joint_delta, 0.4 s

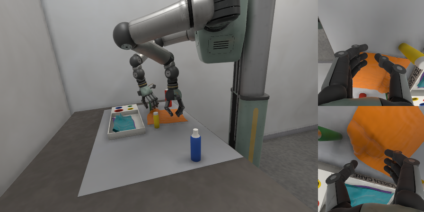R joints 86 29 -114 97 -71 6 13, 439 -160 73, -24 -2 -97, -79 58 18, 65, tips 0 -43 145, 23 40 147, 0 40 146, -23 40 147. L joints 83 -1 -116 120 -70 -18 46, 262 -18 74, -2 0 -100, 96 29 -2, 16, tips 0 18 145, 23 -16 146, 0 -16 146, -23 -16 147. Torso joints 762. Base. Camera 184 838 394, 18 -94 -30, -98 -17 -8

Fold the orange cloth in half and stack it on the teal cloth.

R509545485573520456427510t500495500i500505500m500505500r500505500 L504461521400504550422522t500512500i500487500m500487500r500487500 B500500500
